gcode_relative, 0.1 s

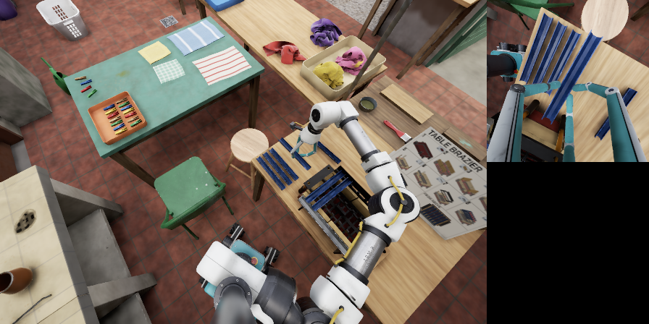R 604 41 99, -11 5 -99, 90 -41 -12, 23, tips 0 -23 199, 11 11 197, -11 11 197. Base. Camera 104 28 973, 34 22 -91, 53 -85 0

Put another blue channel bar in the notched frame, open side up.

G91 G1 X-8.2 Y-12.6 Z16.6 A0.4 B-0.2 C-4.5 S8.7
